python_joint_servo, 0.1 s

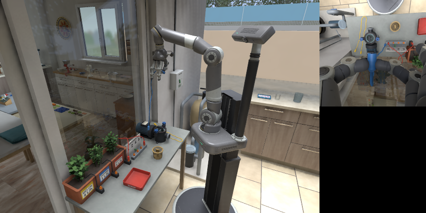R joints 56 -2 11 80 -57 131 -135, 308 -306 695, -13 -10 -99, 75 64 -16, 9, tips 0 -19 157, 30 94 177, 0 14 160, -30 95 177. Torso joints 868. Base. Camera 695 963 1018, -25 -88 -41, -96 28 -1
arm.servo_j([0.977, -0.041, 0.188, 1.388, -0.990, 2.288, -2.361])
arm.gripper.move(0.009)
arm.move_thumb(0.000, -0.019, 0.157)
arm.move_index(0.030, 0.094, 0.177)
arm.move_middle(0.000, 0.014, 0.160)
arm.move_ring(-0.030, 0.095, 0.177)
torso.move(0.868)
base.move(0.000, 0.000, 0.000)

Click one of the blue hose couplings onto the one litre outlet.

arm.servo_j([0.977, -0.042, 0.188, 1.388, -0.989, 2.287, -2.360])
arm.gripper.move(0.000)
arm.move_thumb(0.000, 0.005, 0.142)
arm.move_index(0.030, 0.093, 0.177)
arm.move_middle(0.000, -0.024, 0.130)
